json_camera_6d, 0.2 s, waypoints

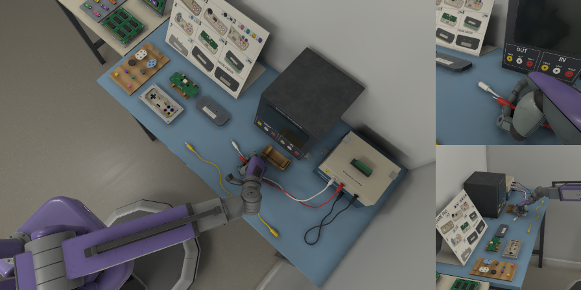R 101 60 1091, -31 -13 94, 65 -76 11, 0, tips 20 34 103, 19 57 104, 6 36 86, -8 31 78, -18 32 70. Base. Camera 1056, -2 -30 -95
{"arm": {"position": [0.101, 0.060, 1.091], "rotation": [-0.697, -0.643, -0.317, 0.645, -0.756, 0.112], "gripper": 0.000, "thumb": [0.020, 0.034, 0.103], "index": [0.019, 0.057, 0.104], "middle": [0.006, 0.036, 0.086], "ring": [-0.008, 0.031, 0.078], "little": [-0.018, 0.032, 0.070]}, "base": [0.000, 0.000, 0.000]}

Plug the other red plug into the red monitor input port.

{"arm": {"position": [0.102, 0.060, 1.093], "rotation": [-0.699, -0.641, -0.318, 0.644, -0.757, 0.108], "gripper": 0.000, "thumb": [0.018, 0.038, 0.102], "index": [0.020, 0.052, 0.101], "middle": [0.006, 0.034, 0.083], "ring": [-0.009, 0.031, 0.075], "little": [-0.017, 0.031, 0.067]}, "base": [0.000, 0.000, 0.001]}
